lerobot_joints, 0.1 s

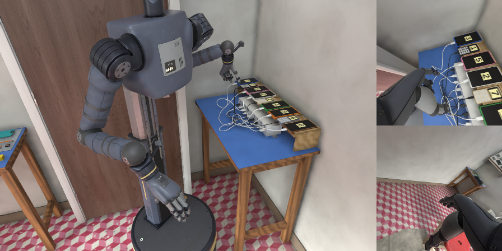R joints -28 13 17 131 28 -70 -14, 340 -300 169, 0 0 -100, 99 17 0, 96, tips 15 -12 123, 21 106 124, 4 106 125, -13 107 122, -28 104 102. L joints -47 7 64 138 29 -104 126, 93 529 245, 49 11 -86, 82 -38 42, 47, tips 15 -12 125, 27 -110 122, 5 -38 71, -10 -36 62, -22 -37 58. Torso joints 887. Base. Camera 752 -672 830, -55 64 -54, 78 62 -5
{"right_j1.pos": -27.6, "right_j2.pos": 13.2, "right_j3.pos": 16.9, "right_j4.pos": 131.4, "right_j5.pos": 28.5, "right_j6.pos": -70.5, "right_j7.pos": -13.8, "right_grip.pos": 100, "right_thumb_x.pos": 15.0, "right_thumb_y.pos": -12.1, "right_thumb_z.pos": 123.0, "right_index_x.pos": 21.1, "right_index_y.pos": 105.7, "right_index_z.pos": 124.2, "right_middle_x.pos": 3.9, "right_middle_y.pos": 106.4, "right_middle_z.pos": 125.3, "right_ring_x.pos": -12.6, "right_ring_y.pos": 106.8, "right_ring_z.pos": 121.6, "right_little_x.pos": -28.2, "right_little_y.pos": 104.4, "right_little_z.pos": 102.2, "left_j1.pos": -47.5, "left_j2.pos": 7.0, "left_j3.pos": 64.4, "left_j4.pos": 138.3, "left_j5.pos": 28.9, "left_j6.pos": -103.9, "left_j7.pos": 126.5, "left_grip.pos": 49, "left_thumb_x.pos": 14.9, "left_thumb_y.pos": -11.6, "left_thumb_z.pos": 125.2, "left_index_x.pos": 27.4, "left_index_y.pos": -109.6, "left_index_z.pos": 121.9, "left_middle_x.pos": 5.2, "left_middle_y.pos": -38.0, "left_middle_z.pos": 71.4, "left_ring_x.pos": -9.9, "left_ring_y.pos": -36.1, "left_ring_z.pos": 61.9, "left_little_x.pos": -21.8, "left_little_y.pos": -36.8, "left_little_z.pos": 58.4, "t1.pos": 887.3, "forward.pos": 0.0, "left.pos": 0.0, "turn_left.pos": 0.0}

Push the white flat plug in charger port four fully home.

{"right_j1.pos": -27.6, "right_j2.pos": 13.2, "right_j3.pos": 16.9, "right_j4.pos": 131.4, "right_j5.pos": 28.5, "right_j6.pos": -70.5, "right_j7.pos": -13.9, "right_grip.pos": 100, "right_thumb_x.pos": 14.9, "right_thumb_y.pos": -12.0, "right_thumb_z.pos": 123.1, "right_index_x.pos": 21.1, "right_index_y.pos": 105.6, "right_index_z.pos": 124.3, "right_middle_x.pos": 3.9, "right_middle_y.pos": 106.3, "right_middle_z.pos": 125.3, "right_ring_x.pos": -12.6, "right_ring_y.pos": 106.7, "right_ring_z.pos": 121.6, "right_little_x.pos": -28.2, "right_little_y.pos": 104.3, "right_little_z.pos": 102.2, "left_j1.pos": -47.5, "left_j2.pos": 7.0, "left_j3.pos": 64.4, "left_j4.pos": 138.3, "left_j5.pos": 28.9, "left_j6.pos": -103.9, "left_j7.pos": 126.5, "left_grip.pos": 93, "left_thumb_x.pos": 14.8, "left_thumb_y.pos": 11.4, "left_thumb_z.pos": 123.2, "left_index_x.pos": 21.4, "left_index_y.pos": -105.6, "left_index_z.pos": 123.9, "left_middle_x.pos": 4.2, "left_middle_y.pos": -97.0, "left_middle_z.pos": 125.4, "left_ring_x.pos": -13.9, "left_ring_y.pos": -79.1, "left_ring_z.pos": 122.9, "left_little_x.pos": -24.8, "left_little_y.pos": -60.8, "left_little_z.pos": 106.4, "t1.pos": 887.3, "forward.pos": 0.0, "left.pos": 0.0, "turn_left.pos": 0.0}
